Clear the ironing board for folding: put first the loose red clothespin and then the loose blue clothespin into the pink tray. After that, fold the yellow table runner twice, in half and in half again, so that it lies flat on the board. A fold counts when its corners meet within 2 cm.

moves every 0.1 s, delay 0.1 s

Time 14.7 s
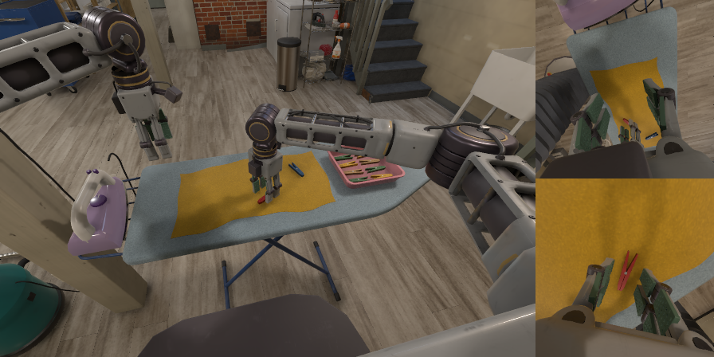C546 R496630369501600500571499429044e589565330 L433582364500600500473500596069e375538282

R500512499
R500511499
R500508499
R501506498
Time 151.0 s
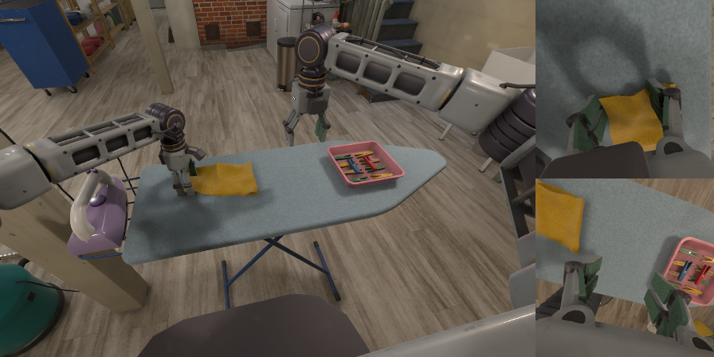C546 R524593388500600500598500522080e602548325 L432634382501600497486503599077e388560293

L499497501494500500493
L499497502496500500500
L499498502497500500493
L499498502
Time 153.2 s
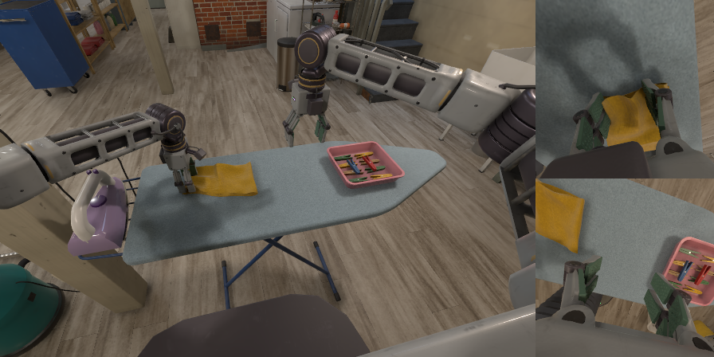C546 R524593388500600500598500522080e602548325 L432634384499600504486496599074e387559293

L500500500500500500505
hold
L499500500500500500504
L499500500
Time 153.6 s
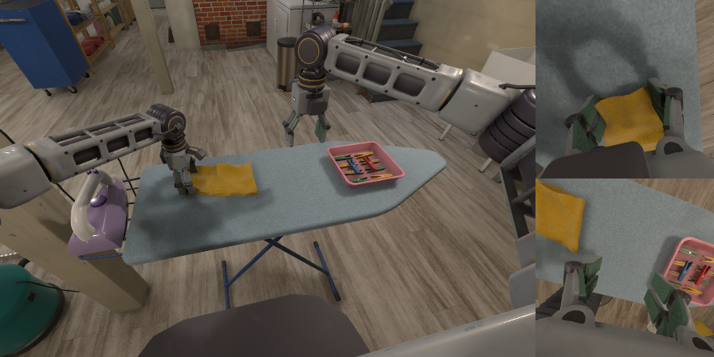C546 R524593388500600500597500522080e602548325 L432635385499600504486496599080e388560293

L500500500
L500500500
hold
hold
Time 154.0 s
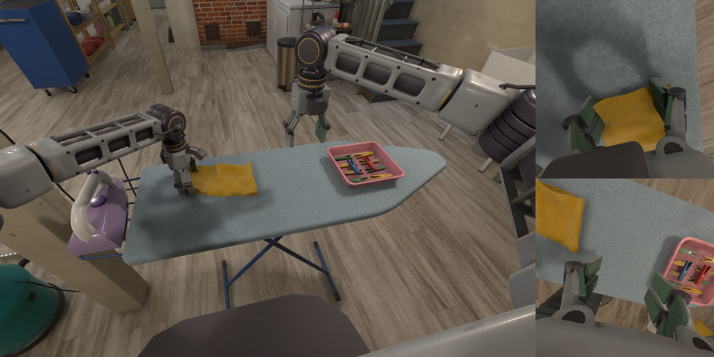C546 R524593388500600500598500522080e602548325 L432635385500600504486496599085e388560293

L499500499501500500503
hold
hold
hold
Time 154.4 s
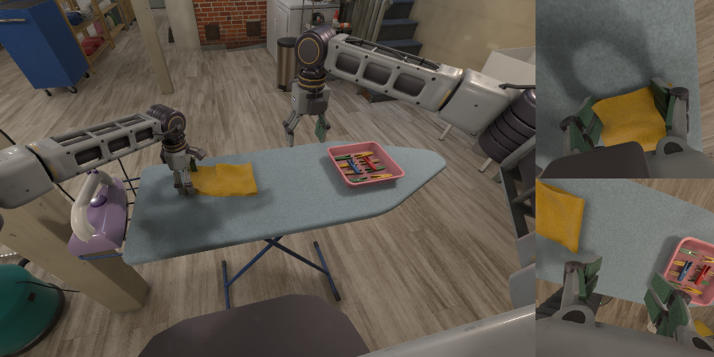C546 R524593388500600500598500522080e602548325 L432635386500600504487496599088e388560293

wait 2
L500498498502500501500
L500497498504500501500
L500496498507500501500
L499496498508500501504
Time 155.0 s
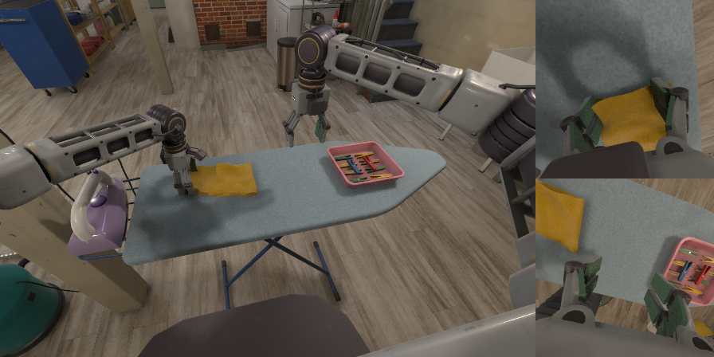C546 R524593388500600500598500522080e602548325 L432635385499600506486494599088e387560292

L499497499507500501500
L500499501505500500512
L499501503502500500500
L499502505500500500516
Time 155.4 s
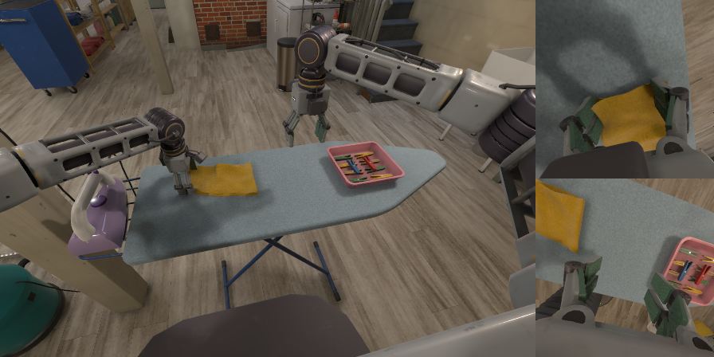C546 R524593388500600500598500522080e602548325 L432634386498599516487484598089e383559290

L499503504498500500500
L499502503497500500500
L499502501495500500500
L500502499494500499500
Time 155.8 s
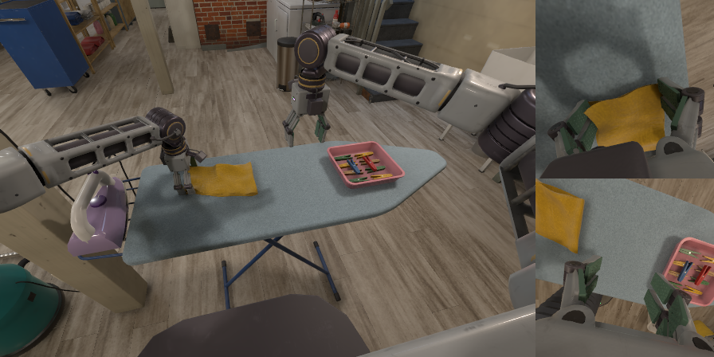C546 R524593388500600500597500522080e602548325 L432636387498599512487488598105e387560292

L500502499494500499500
L500501499495500499500
L499499499
L499496498
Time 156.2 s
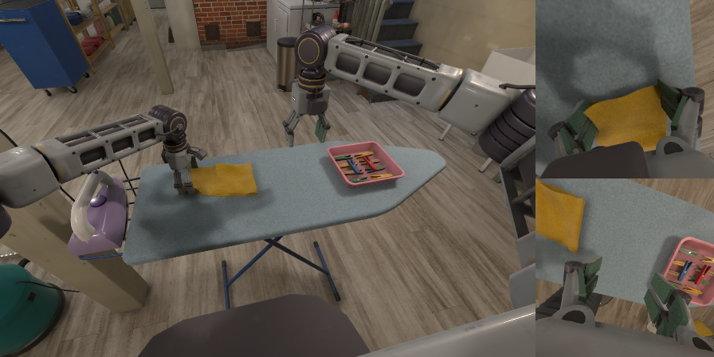C546 R524593388500600500598500522080e602548325 L432637388500600503487497599105e390561294

L500491497
L500488496500500500500
L501486493499500500500
L502484491498499500503
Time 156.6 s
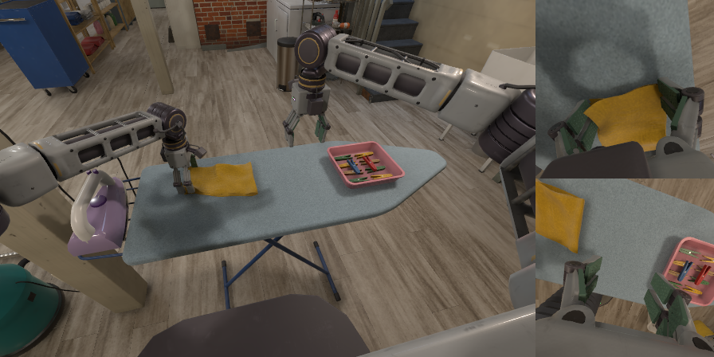C546 R524593388500600500598500522080e602548325 L432634387500600503487497599104e389560294

L506480494
L508475499499498500504
L510472503499497500500
L510473504499497500500
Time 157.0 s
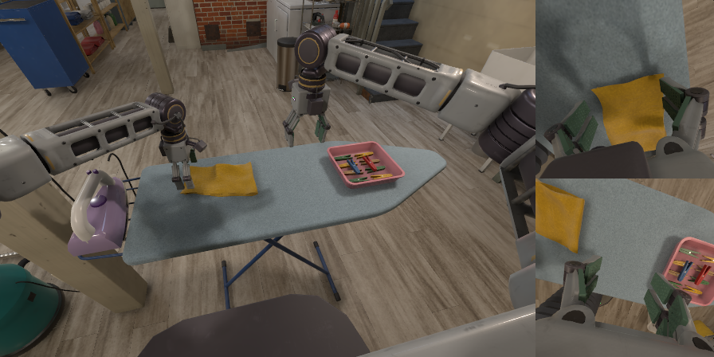C546 R524593388500600500598500522080e603548325 L434627385500600501485499599109e389556294

L509476504499498500500
L507482502
L503490500500499500500
hold
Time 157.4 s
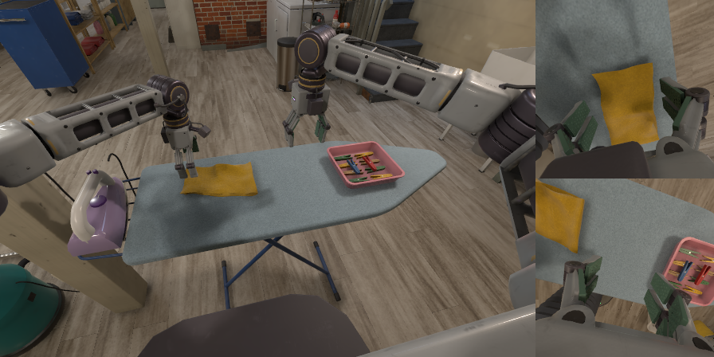C546 R524593388500600500597500522080e602548325 L438617387500600500482500598109e392553296

hold
hold
R507497493 L505499501501500500491
R516495487 L511500504502500500472
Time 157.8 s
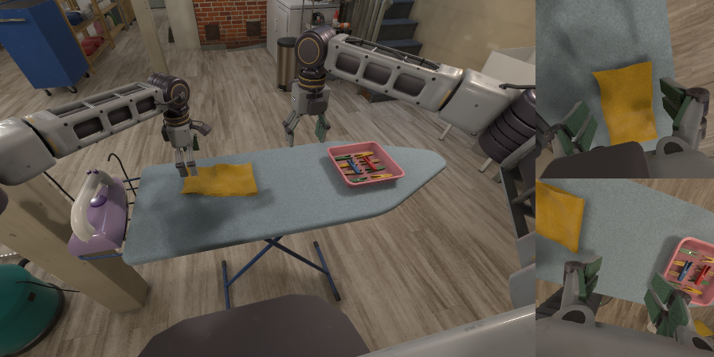C546 R524593388500600500597500522080e602548325 L438617387500600500481500598109e393553296

R527493480 L519501506504500500500
R534491474 L524502508505500501465
R537490472 L526502509505500501500
R536490473 L525502510505500501469
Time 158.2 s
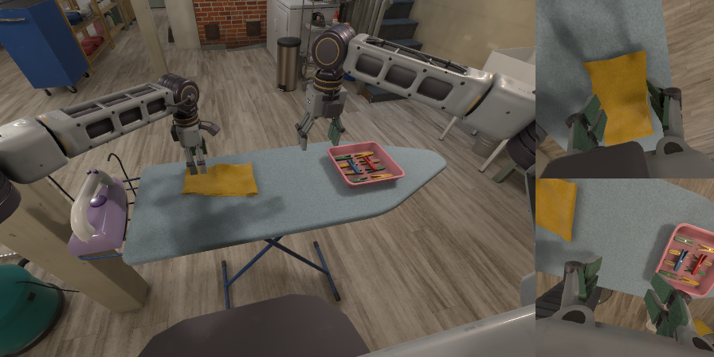C546 R534591381500600500597500522080e613548318 L445618390499600505481495598073e397553298

R531492476 L524503510505500501500
R523493481 L525503510506500501469
R512496489 L524502509506500500500
R504497495 L524503509505500500474
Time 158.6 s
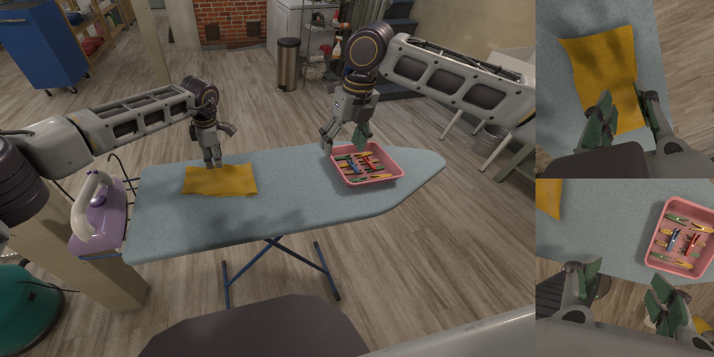C546 R547589372500600501598500522080e624549308 L455620395497599512481488597033e404554302

L523504509505500501500
L523505509505501501486
L518510507
L512516506502500500500
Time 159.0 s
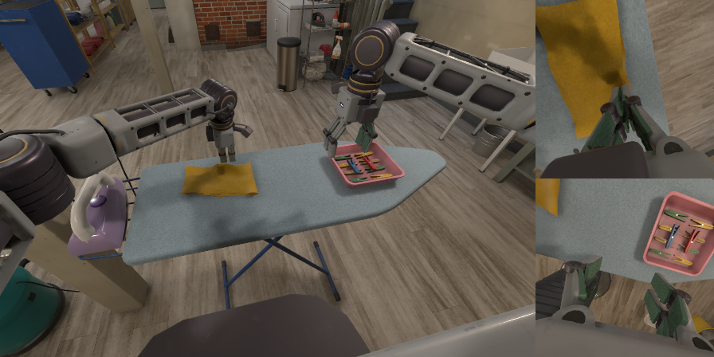C546 R548588371500600500598500522080e625549307 L466622400496598518482481597000e413555304

L506520504
L502519502
L501516500
L500510499
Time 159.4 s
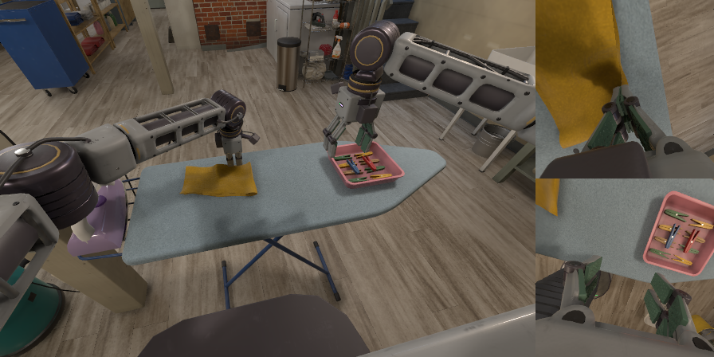C546 R548588371500600500597500522080e625548307 L469630402496598520482480596000e418559305

L501505498
L503501499
L507499500
L509499500
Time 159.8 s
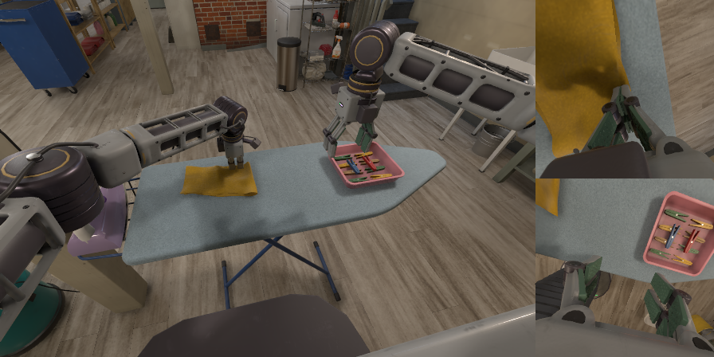C546 R548588371500600500597500522080e625548307 L471633403496598520482480596000e421561306

R500499499 L510498500
L508497500
L506494499
L502490499
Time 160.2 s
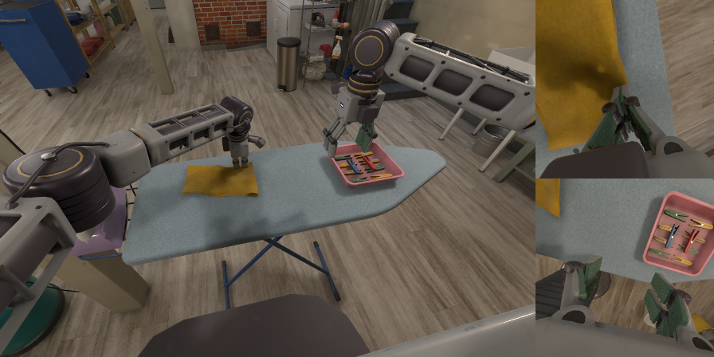C546 R548588371500600500597500522080e625549307 L474633403496598520482480596000e424561306

L500484499
L502481499501500500500
L508485501
L515492503501500500500
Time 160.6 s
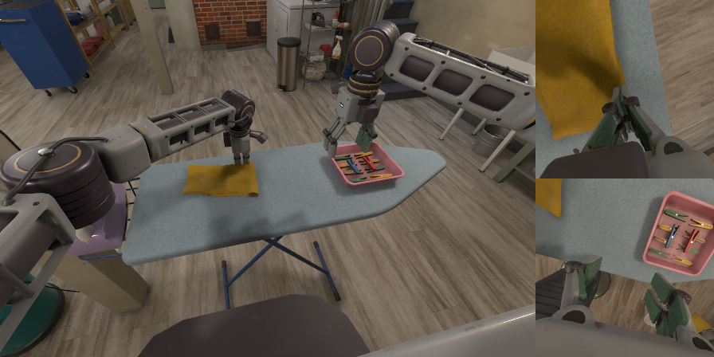C546 R548588371500600500598500522080e625549307 L476628404496598520482479596000e424559306

L515501502501500500500
L510507501
L503511500501500500500
L499512498
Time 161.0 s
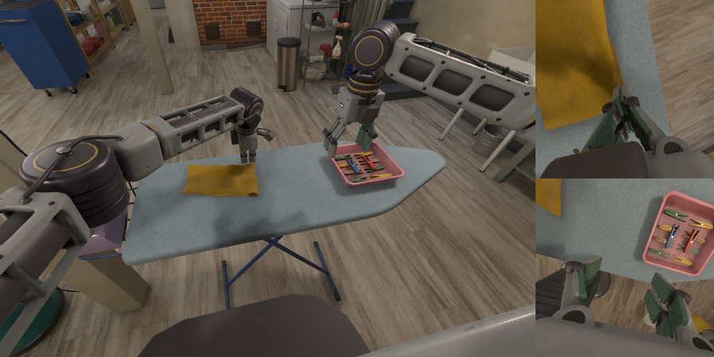C546 R548589371500600500598500522080e625549307 L481628405496598521482478596000e431559307

L498508497
L499500497
L498487497
L496478496500500500512
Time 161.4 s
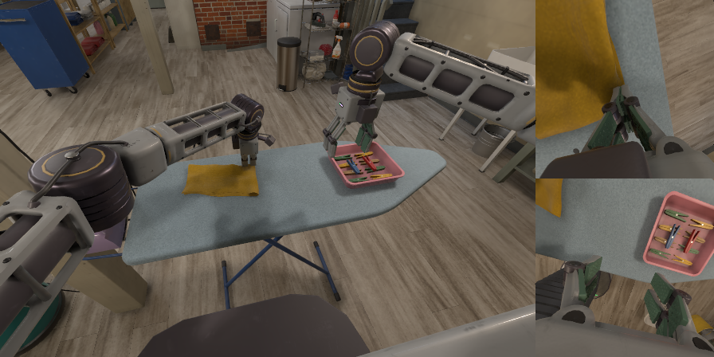C546 R548588371500600500598500522080e625549307 L481632405496597522482478596000e431561307

L487476493499500500500
L477480489497500499532
L467486486495500499500
L461491484494500499523
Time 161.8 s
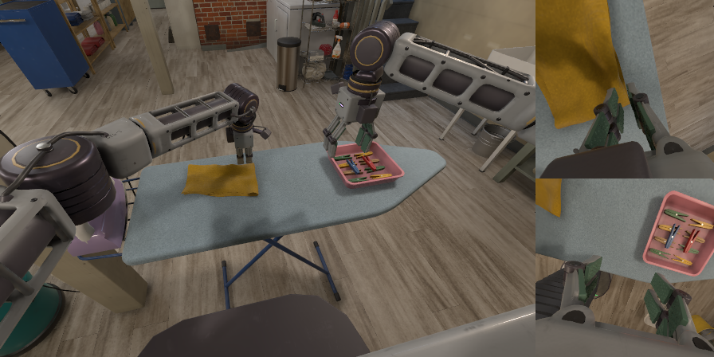C546 R548588371500600500598500522080e625549307 L475623403496598520482480596032e420556306

L459493482494500499500
L459494482494500499530
L459494482494500499500
L459493482493499499531
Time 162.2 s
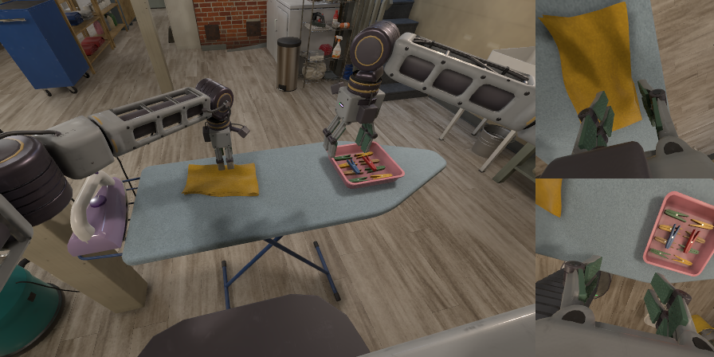C546 R548588371500600500597500522080e625549307 L461621397497599513482487597059e409555303

L459493483493500499500
L460494483494500499522
L467495486495500499500
L476496489496500499500
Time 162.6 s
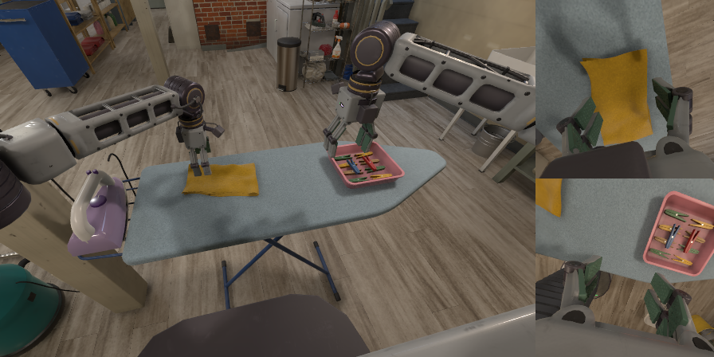C546 R549588371500600500597500522080e625549307 L442619389499600503481497598101e394554297

L488497493
L495498497
hold
hold
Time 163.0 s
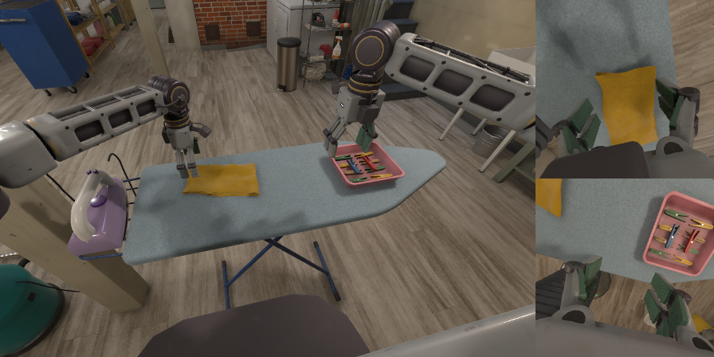C546 R549588371500600500597500522080e625549307 L438618387500600500482500598100e392554296

L495494491
L490488482500499500500
L484480473
L480475466e470487479
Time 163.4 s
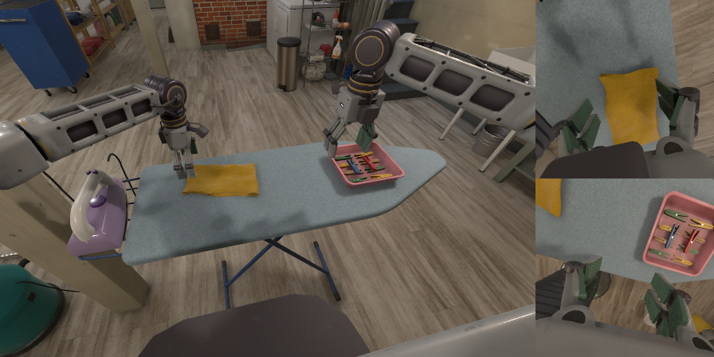C546 R549589371500600500598500522080e625549307 L436616384500600500481500598100e388553294

L478473463499499500500
L478474462499499500500
L478474463
L478474463499499500500
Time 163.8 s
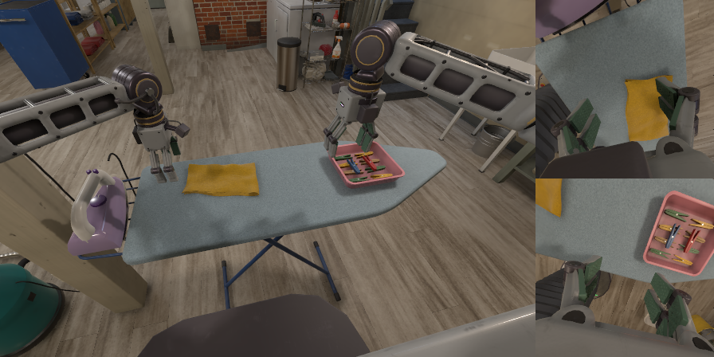C546 R549588371500600500598500522080e625549307 L427605368499600501480499598100e371546280

L478474463
L478473463499499500500
L478474462
L479474463499499499500
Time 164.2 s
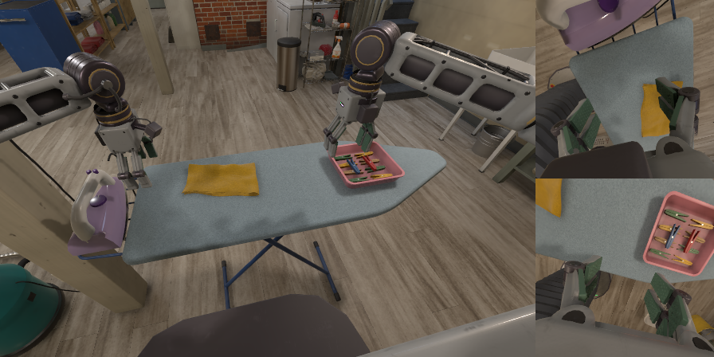C546 R549588371500600500597500522080e625549307 L419596355499600501479499598100e363544270

L483479470
L487485479499499500500
L493491489
hold
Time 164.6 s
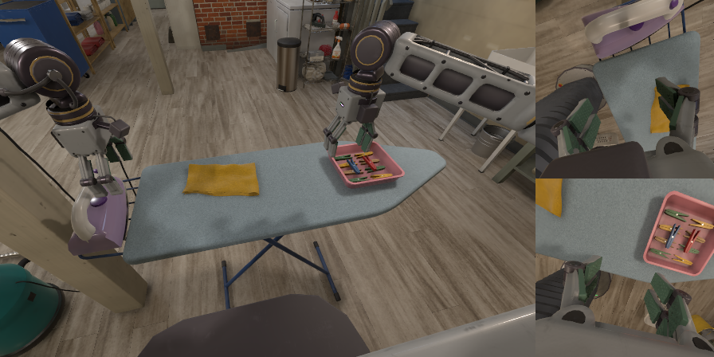C546 R549588371500600500598500522080e625549308 L412588343500600501478499598100e357543258

hold
hold
L503504507500500500492
L507510517500500500477
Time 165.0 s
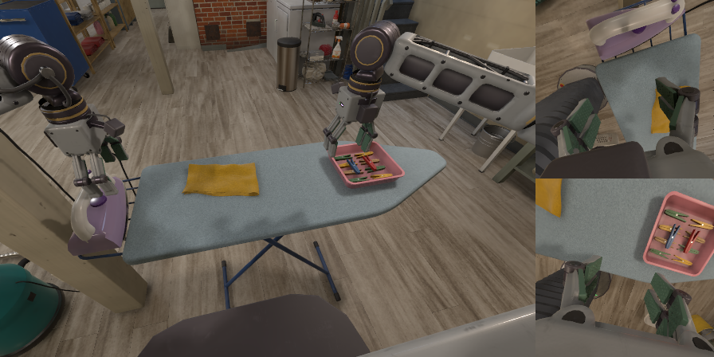C546 R549588371500600500597500522080e625549308 L411587342500600500478500597100e356542258

L512518530e516503529
L515522539500500500473e522503536
L516525542e525505537
L516525541501500500477
